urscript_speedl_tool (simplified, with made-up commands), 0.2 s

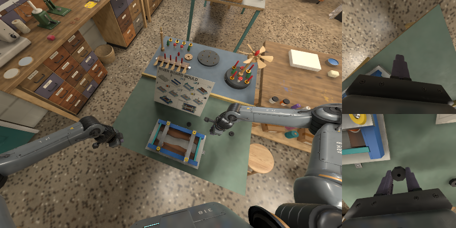R 299 796 207, 0 100 1, 27 -1 96, 34. L -327 753 128, 0 100 0, -36 0 93, 0. Base. Head -12 67. Camera 1705, 0 92 39, 100 0 0

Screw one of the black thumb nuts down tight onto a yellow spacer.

right: speedl(in_tool([0.093, -0.137, -0.026, 0.03, -0.01, -0.71]), a=5)
right: rq_move(255)
left: speedl(in_tool([0.000, 0.000, 0.000, 0.00, 0.00, 0.00]), a=5)
left: rq_move(255)
set_base([0.000, 0.000, 0.00])
set_head([0.00, 0.00])
